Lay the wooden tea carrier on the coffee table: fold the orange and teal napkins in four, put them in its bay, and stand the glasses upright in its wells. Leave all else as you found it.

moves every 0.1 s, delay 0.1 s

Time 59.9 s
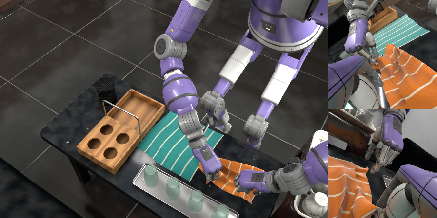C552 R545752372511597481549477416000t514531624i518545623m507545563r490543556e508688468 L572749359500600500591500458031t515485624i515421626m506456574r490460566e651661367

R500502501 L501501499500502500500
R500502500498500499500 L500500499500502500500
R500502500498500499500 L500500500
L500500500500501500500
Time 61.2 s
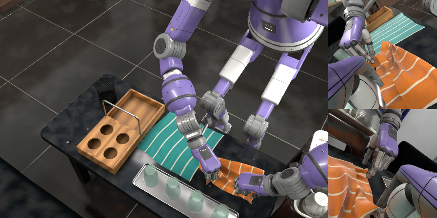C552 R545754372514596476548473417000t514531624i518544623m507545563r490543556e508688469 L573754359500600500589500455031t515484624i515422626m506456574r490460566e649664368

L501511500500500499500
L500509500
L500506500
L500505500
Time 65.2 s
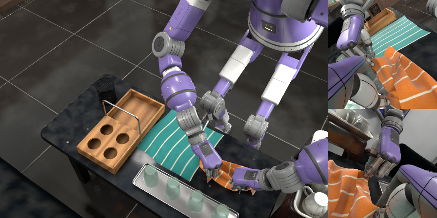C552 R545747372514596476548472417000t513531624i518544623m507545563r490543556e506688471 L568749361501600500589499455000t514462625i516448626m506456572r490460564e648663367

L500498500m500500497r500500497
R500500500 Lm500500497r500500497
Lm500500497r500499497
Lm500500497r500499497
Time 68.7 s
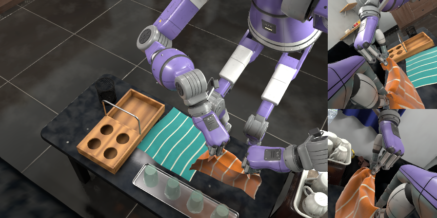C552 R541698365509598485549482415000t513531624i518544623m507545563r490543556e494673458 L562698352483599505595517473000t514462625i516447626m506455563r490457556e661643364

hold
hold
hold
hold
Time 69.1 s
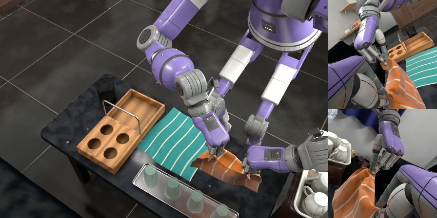C552 R541698365509598485549482415000t513531624i518544623m507545563r490543556e494673458 L563698352483599505595517473000t514462625i516447626m506455563r490457556e661643364

hold
hold
hold
hold
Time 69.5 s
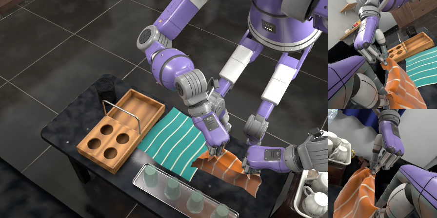C552 R541698365509598485549482415000t513531624i518544623m507545563r490543556e494673458 L563698352483599505595517473000t514462625i516447626m506455563r490457556e661643364

hold
hold
hold
hold
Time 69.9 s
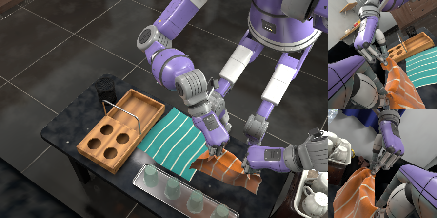C552 R541698365509598485549482415000t513531624i518544623m507545563r490543556e494673458 L563698352483599505595517473000t514462625i516447626m506455563r490457556e661643364

hold
hold
hold
hold
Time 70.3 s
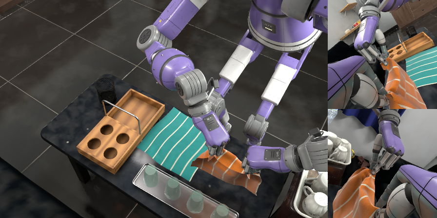C552 R541698365509598485549482415000t513531624i518544623m507545563r490543556e494673458 L563698352483599505595517473000t514462625i516447626m506455563r490457556e661643364

hold
hold
hold
hold
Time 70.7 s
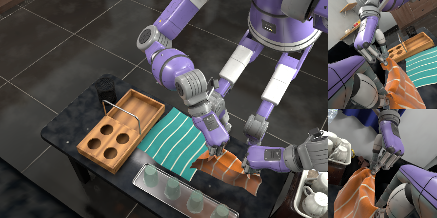C552 R541698365509598485549482415000t513531624i518544623m507545563r490543556e494673458 L563698352483599505595517473000t514462625i516447626m506455563r490457556e661643364

hold
hold
hold
hold
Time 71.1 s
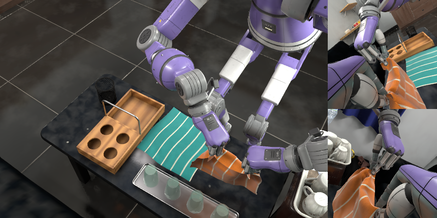C552 R541698365509598485549482415000t513531624i518544623m507545563r490543556e494673458 L563698352483599505595517473000t514462625i516447626m506455563r490457556e661643364

hold
hold
hold
hold
R508501509502501498500 L507501508503502499500
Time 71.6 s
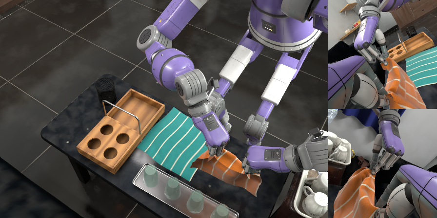C552 R541698365509598485549482415000t513531624i518544623m507545563r490543556e494673458 L563698352483599505595517473000t514462625i516447626m506455563r490457556e661643364

R517501519505503497500 L515502516505503497500
R524502526507504496500 L522502522507504496500
R526502528507504495500 L523502525508505495500
R527503529508504495500 L524502525508505495500
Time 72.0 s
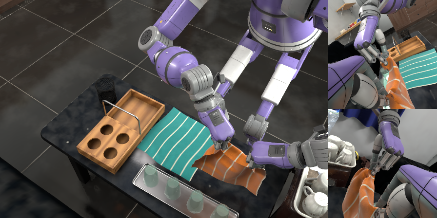C552 R547698372512599490546486412000t513531624i518544623m507545563r490543556e496675460 L568698358487599511594516470000t514462625i516447626m506455563r490457556e665641366

R527503530508505495500 L524503526508505494500
R526504528507505495500 L523504525507504495500
R523505525506504496500 L520505522505504496500
R522507524505503496500 L520507521504504496500
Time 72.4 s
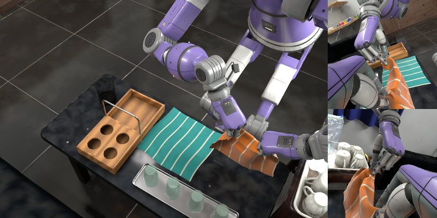C552 R559700385519598499538492408000t513531624i518544623m507545563r490543556e499680464 L579700369496597522593512465000t514462625i516447626m506455563r490457556e670637369

R521508523504503497500 L519507521504504496500
R520508523504504497500 L518507520504504497500
R520508523504504497500 L517508519504504497500
R518511521504503497500 L516511518504504497500
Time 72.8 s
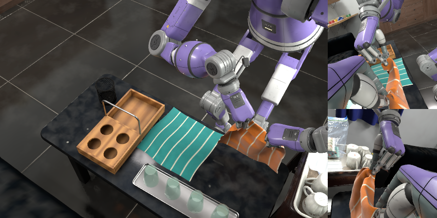C552 R568703395525597505533496406000t513531624i518544623m507545563r490543556e504686469 L588702378502596528591509461000t514462625i516447626m506455563r490457556e674634371

R516515517503502498500 L515516516504503497500
R508521508e504505513 L508521508501501499500
R500525499499500501500e499502510 L500525499
R493527491497498502500 L494526492498499502500e492512495
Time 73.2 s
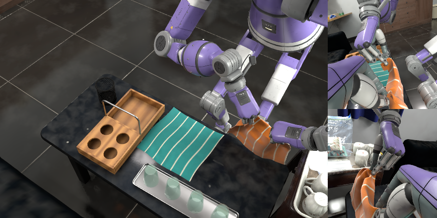C552 R575709402528596507529499404000t513531624i518544623m507545563r490543556e508689475 L593709384507595532590508457000t514462625i516447626m506455563r490457556e675635372

R490525487496497503500 L491525488496497504500
R487523484495497504500 L489523486494496504500
R486522482494497505500 L489522486494496504500
R485520482494496505500 L488520484494496505500
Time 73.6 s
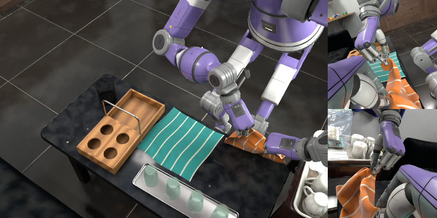C552 R571720397523597503533495406000t513531624i518544623m507545563r490543556e507689477 L590720380501596527591510460000t514462625i516447626m506455563r490457556e671640371

R486520482494496504500 L488521484494497505500
R486521481495497504500 L487521484494497504500
R486521482496498505500 L487521484494497503500
R486521482496498505500 L487521484494498502500
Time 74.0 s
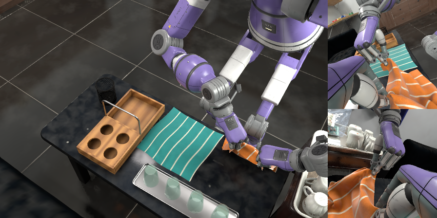C552 R564729389516599497539490408000t513531624i518544623m507545563r490543556e505688475 L584729373494598519592513464000t514462625i516447626m506455563r490457556e668647370

R486521482497498505500 L487521484493498501500
R486522482498498505500 L486522483493498501500
R486522482498498505500 L486522484493499501500
R487521482498499504500 L487520485494499501500
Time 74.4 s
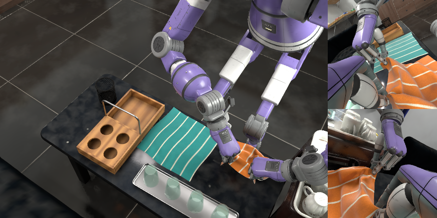C552 R558739381509599493542490410000t513531624i518544623m507545563r490543556e506687470 L578739365491599510593512466000t514462625i516447626m506455563r490457556e662654370

R488519483498499503500 L488519485496498500500
R488518484499499502500 L489518485498498499500
R489517485501498501500 L489517486e481511497
R489517485 L489517487499499499500
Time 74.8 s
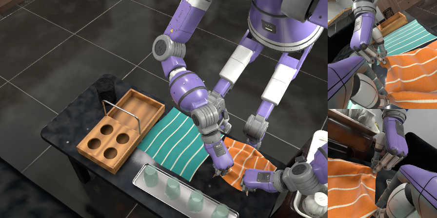C552 R552747373505600491545490411000t513531624i518544623m507545563r490543556e507686464 L573747359491599504594510467000t514462625i516447626m506455563r490457556e655661370

R489516486501499501500 L490517487499498498500
R490515488501499501500 L491515489499498498500
R492512489501499501500 L492512490
R495507493 L496507494
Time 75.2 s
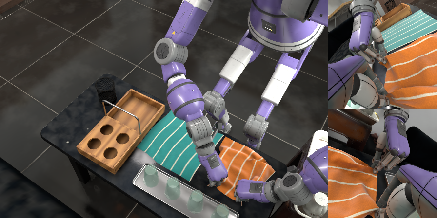C552 R547754368504600493547492412000t513531624i518544623m507545563r490543556e509684457 L568754353493600503595508469000t514462625i516447626m506455563r490457556e647666369

hold
L500500500
L500500500499500500500
hold
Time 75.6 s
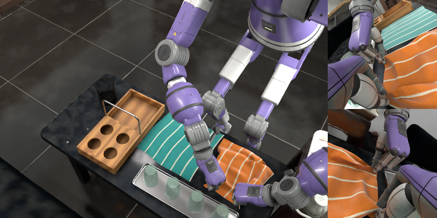C552 R546756366503600494547493412000t513531624i518544623m507545563r490543556e510683454 L567756352493600503595508469000t514462625i516447626m506455563r490457556e644668369

hold
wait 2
Ri502488494 Lt502481493i503518493
Rt503511497i501497498m500499503r500499503 Lt502489496i502509496m500501503r500501503
Rt502503499i498513502m500498507r500499505 Lt501502498i499495499m500502507r500501506
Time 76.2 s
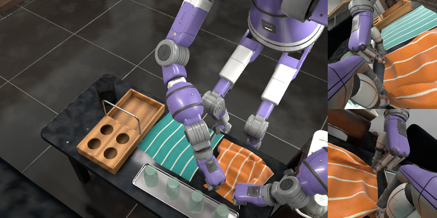C552 R546756366503600494547493412000t513531624i518545623m507545563r490543556e510683455 L567756352493600502595507469000t515462625i518448626m506455563r490457556e645667369

Rt502498500i497519502m500499507r500498509 Lt500508499i497488500m500500508r500502509
Rt502496501i497519501m500500506r500498507 Lt500510500i497488499m500500506r500502507
Ri498510500m500501505 Lm500500502
Ri499503500m500500502 Lt500503500i499497500m500500502r500500502
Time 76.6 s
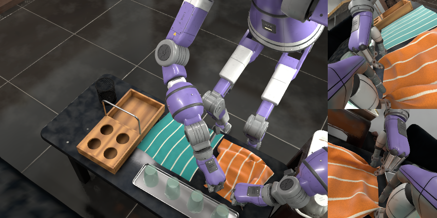C552 R546756366503600494547493412008t515530624i515564625m507543571r490540565e510683455 L567756352493600502595507469008t515469624i515437625m506456572r490460565e645667369

Rm500500502r500500501 Lm500500502
hold
Li500501500
Lm500500501
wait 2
R500485500e491496502 L500485500
R501470502e485494506 L501471500500499500500
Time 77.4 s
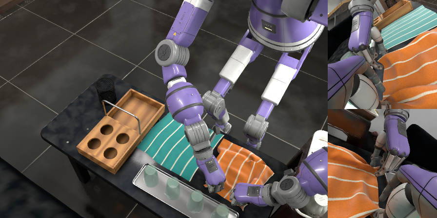C552 R546756366503600494547493412010t515529625i515565625m507543574r490540566e510683455 L567756352493600502595507469010t515471624i515435625m507457574r490460566e645667369

R503465510500502500500e485497513 L503468499500493500500
R507472519501505500500 L505477499500487500500
R509483524501513500500 L505485498500481501500
R510493526502521500500 L505492498500477502500
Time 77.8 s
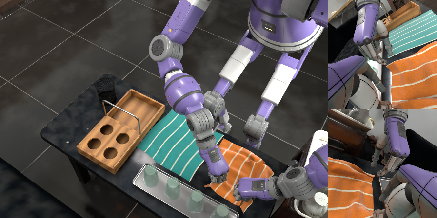C552 R548743370503600494544493410010t515529625i515565625m507543574r490540566e504682460 L568745351493600501597507478010t515471624i515435625m507457574r490460566e652659367

R512498530502524500500 L505496500500476502500
R513499533502523500500 L504497501500478502500e516504512
R513500535502523500500 L504497501500478502500e519519524
R514500538502524500500 L506498498500476502500e519525531
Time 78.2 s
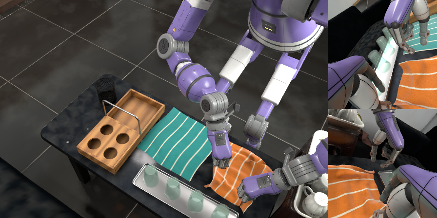C552 R553741383502600496513495401010t516529625i515565625m507543574r490540566e512691475 L570742351490600498599510511010t515471624i515435625m507457574r490460566e659656369

R515500540502525501500 L507498497499474502500e515526533
R515500539502525501500 L507498497499475501500e511525532
R514500536502522500500 L506499496499477501500
R512500530502518500500 L505499497499481501500
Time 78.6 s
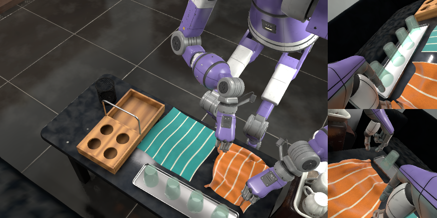C552 R558740399501600498477498403010t516529625i515565625m507543574r490540566e526697490 L572741350489599494588512545010t515471624i515435625m507457574r490460566e666667382

R510501524502515501500e522502516 L504500498499484501500
R508501518501511501500 L503500499500488500500
R506501511501507500500 L502500500500493500500
R503501505 L500500500
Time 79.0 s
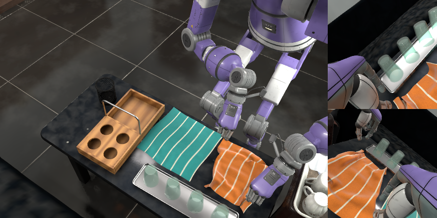C552 R562740410500600499455499410010t516529625i515565625m507543574r490540566e535699498 L574741349489599492575513565010t515471624i515435625m507457574r490460566e666674391

hold
hold
R499502500t499501500 L499502500500499499500i500501500
R498511500t499502500i500499500 L496510499501497498500
